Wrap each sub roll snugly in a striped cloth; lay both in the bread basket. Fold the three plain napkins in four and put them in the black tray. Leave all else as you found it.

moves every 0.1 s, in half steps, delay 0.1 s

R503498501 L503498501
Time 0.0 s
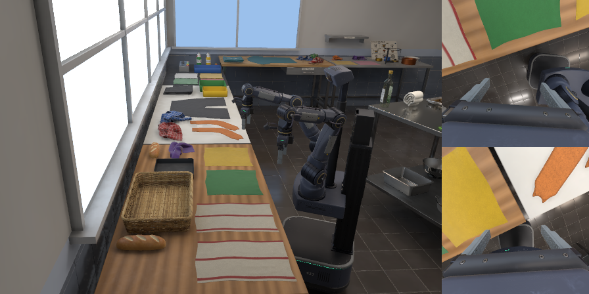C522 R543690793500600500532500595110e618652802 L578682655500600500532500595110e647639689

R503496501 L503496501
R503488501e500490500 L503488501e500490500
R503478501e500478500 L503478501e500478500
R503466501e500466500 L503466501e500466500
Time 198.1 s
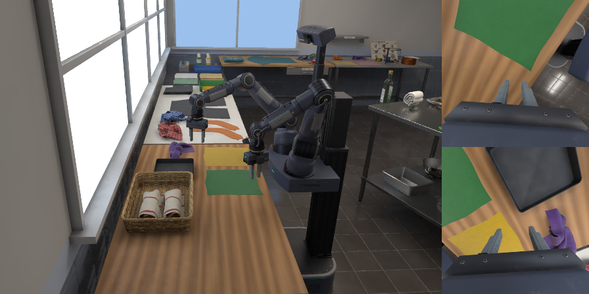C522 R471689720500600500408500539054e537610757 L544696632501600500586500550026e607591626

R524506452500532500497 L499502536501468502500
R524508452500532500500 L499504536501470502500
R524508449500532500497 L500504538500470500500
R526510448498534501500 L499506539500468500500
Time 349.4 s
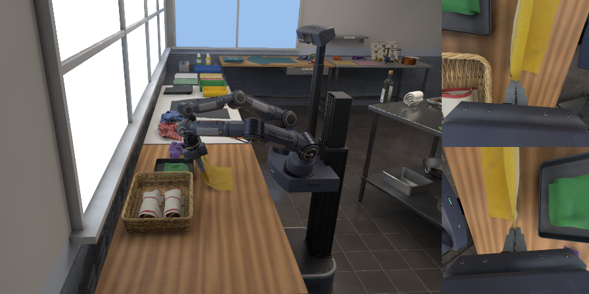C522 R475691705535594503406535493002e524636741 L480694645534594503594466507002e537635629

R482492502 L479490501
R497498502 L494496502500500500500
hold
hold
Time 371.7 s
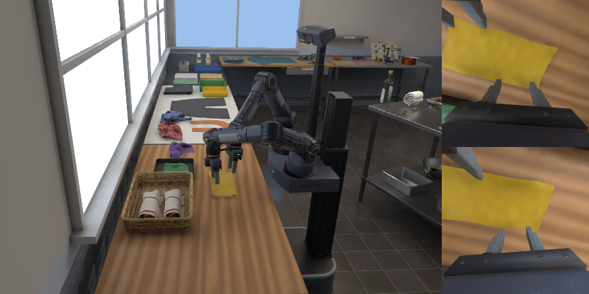C522 R518711677491600499471498596051e561603724 L497710650509600500524498403060e554631608

R508498457498522504503 L498496542503518498497
R508498460498520504500 L497498540503514498500
R507498462498518504500 L499498539502514499500
R503498472498514501500 L500498531499510498500
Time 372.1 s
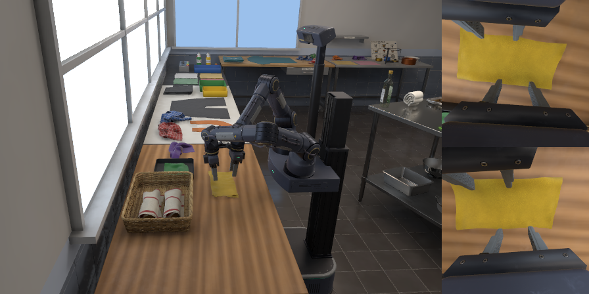C522 R519711668489599500487499599054e565605717 L496710658511599501512500401057e549632612

R503500482498510501500 L501498521501508497500
R502498492 L500500512
R503498498498500501503
R501498502500500500500
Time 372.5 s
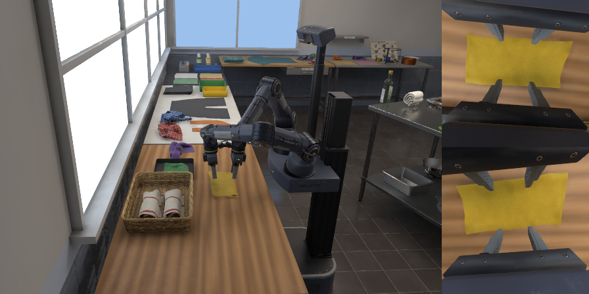C522 R520711664488599500492500600054e566606715 L496710662513599501507500400057e547633614

hold
hold
hold
hold
R501504502 L501502502
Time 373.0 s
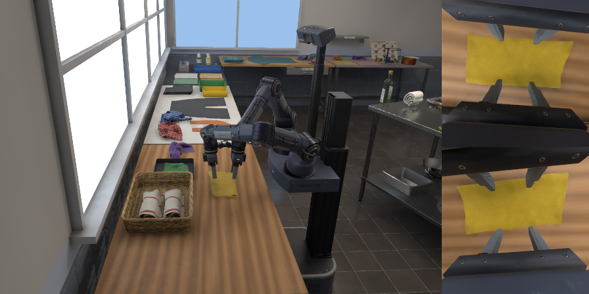C522 R520711664488599500493499600057e566606715 L496710662512599501507500400057e547633614

R500510500499502498500 L501508502499502498503
R499516498500504496500 L501516502501502497500
R499520498500504493504 L502522503500504496504
R498526497499504491500 L501528502500504493500
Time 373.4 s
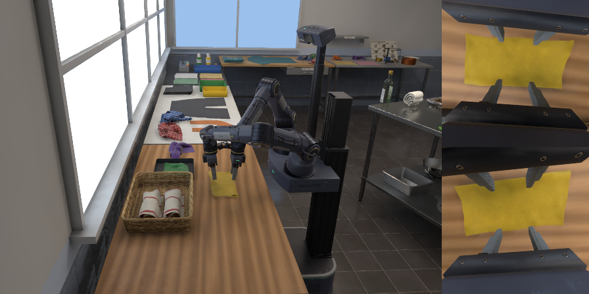C522 R519713664490600500494500600057e563609714 L496712662514599501506500400059e546635614

R496530498499504491506 L499530503500506493500
R496528498500504493500 L499528503500506493500
R498522497500504493507 L502524503500504496503
R499516498498504494500 L502518503500502496500
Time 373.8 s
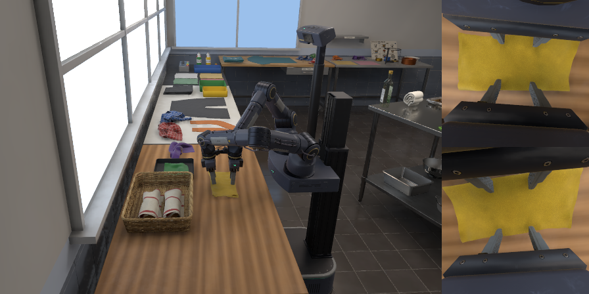C522 R518720663496600500497500600057e558614712 L495719662519598500502500400064e543640615

R500512500 L501512502e493518500
R500506500499502498500
L503500501500502500500
L501498502
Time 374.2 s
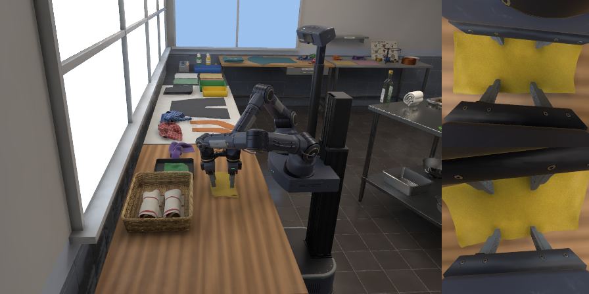C522 R518722662499600500499500600064e557615711 L495721662521598500501500400064e542642615

L501498502500500500500
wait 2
R502500503 L501500502
R502504503 L502502503
R501506502 L504504502
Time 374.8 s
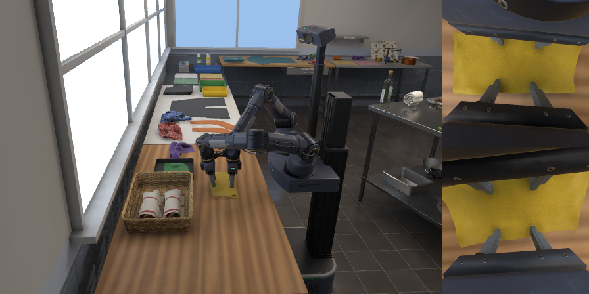C522 R518722662499600500499500600064e557615711 L495721662521598500501500400064e542642615

hold
L503504501
hold
R502506503500500500493 L503506501500500500493
hold
L503504501
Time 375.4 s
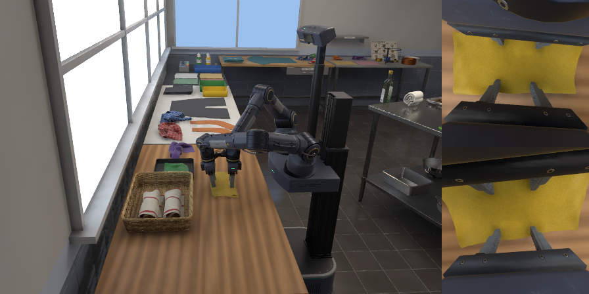C522 R518722662499600500499500600064e557616711 L495722662521598500501500400064e542642615

R501506502500500500504 L503504501499500498504
hold
hold
R502506503500500500492 L503504501500500500493
hold
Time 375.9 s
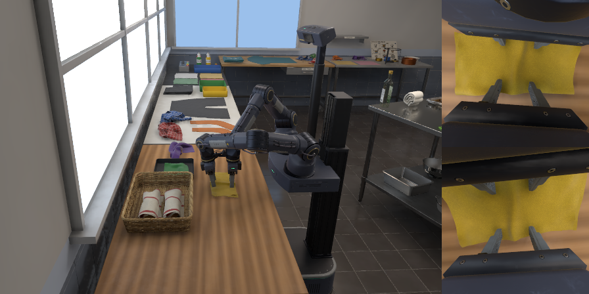C522 R518722662499600500499500600058e557616711 L495722662521598500501500400058e542642615

R502504503
hold
hold
R503506501
R503506501500500500493 L503504501500500500492
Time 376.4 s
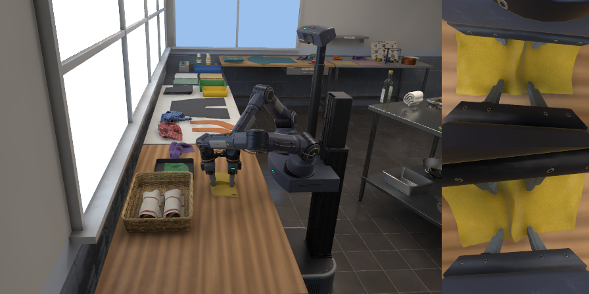C522 R518722662499600500499500600050e557616711 L495722662521598500501500400051e542642615

hold
R502506503
hold
R502504503500500500493 L504504502499500498493
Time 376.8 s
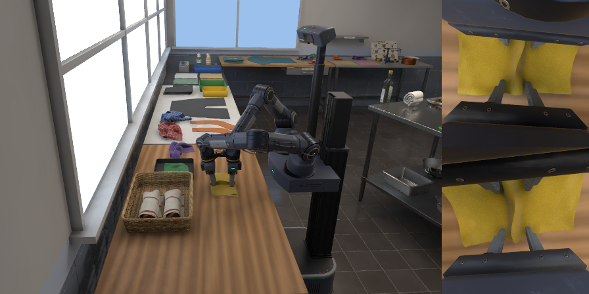C522 R518722662499600500499500600044e557616711 L495722662521598500501500400043e542642615

hold
R502506503
hold
R502506503500500500492 L503504501500500500493
hold
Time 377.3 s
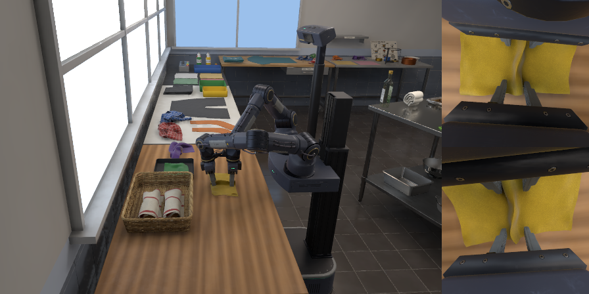C522 R518722662499600500499500600031e557616711 L495722662521598500501500400031e542642615

L503506501
hold
R501504502500500500493 L503504501500500500493
hold
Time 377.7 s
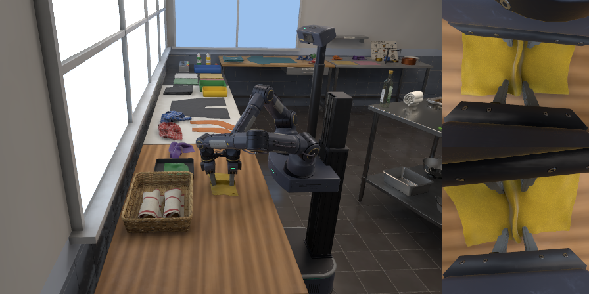C522 R518722662499600500499500600023e557616711 L495722662521598500501500400023e542642615

R502506503
hold
R502506503500500500492 L503504501499500498492
hold
R502506503
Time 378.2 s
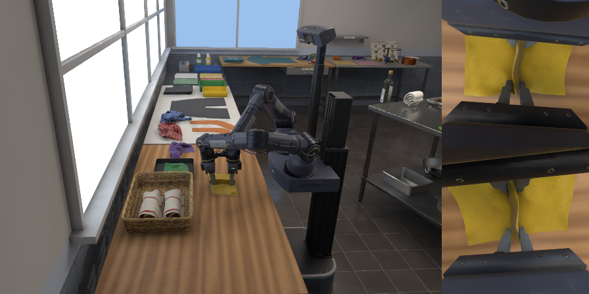C522 R518722662499600500499500600016e557616711 L495722662521598500501500400016e542642615

hold
R502506503500500500492 L503506501500500500493
hold
hold
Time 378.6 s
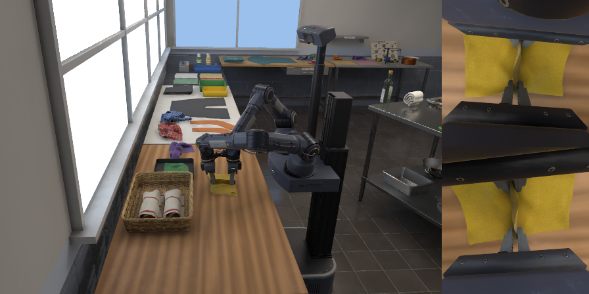C522 R518722662499600499499501600007e557616712 L495722662521598500501500400009e542642615

L501504502
R502506503501500502495
hold
hold
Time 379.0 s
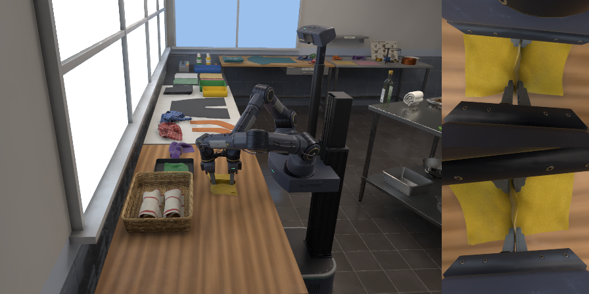C522 R518722662499600500499500600003e557615711 L495722662521598500501500400008e542642615

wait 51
L504504502
R501504502
hold
hold
hold
hold
L503502501
hold
R502502503 L504502502500500500495
hold
R501498502 L501498502
R501494502 L501494502
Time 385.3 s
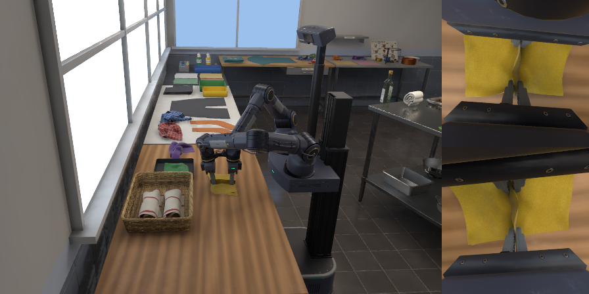C522 R518722662499600500499500600003e557615711 L496722662521598500501500400008e542642615

R503488501 L504486502
R504480502 L504480502
R502474503 L501476502
R501472502 L501472502
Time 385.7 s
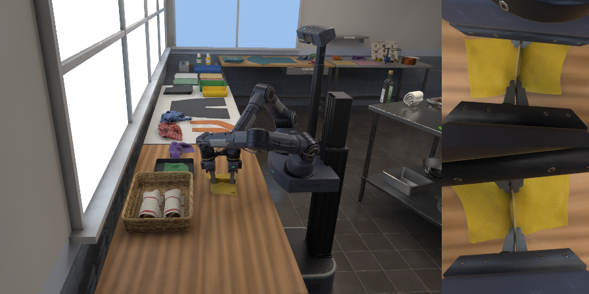C522 R518719662499600500499500600003e558613713 L496719662521598500501500400003e543640615

R501474502 L501472502
R501476502 L502474503
R501478502 L502480503
R501482502 L501484502
